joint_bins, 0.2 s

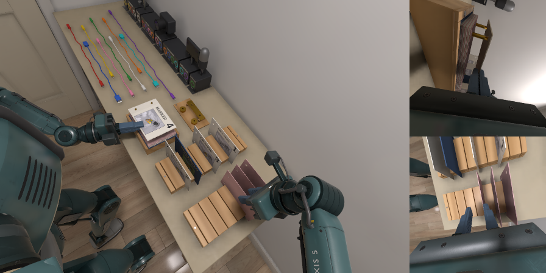R joints 77 64 -86 99 -78 73 -51, 447 -264 142, -3 36 -93, 99 -10 -8, 26. L joints -7 51 -57 118 84 41 -146, 358 124 86, 90 -44 2, 0 5 100, 1. Torso joints 431. Base. Camera 209 -249 665, 43 31 -85, 74 -65 14

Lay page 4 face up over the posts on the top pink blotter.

127 135 129 130 120 122 124 60 128 128 128 127 127 128 129 0 128 128 128 128
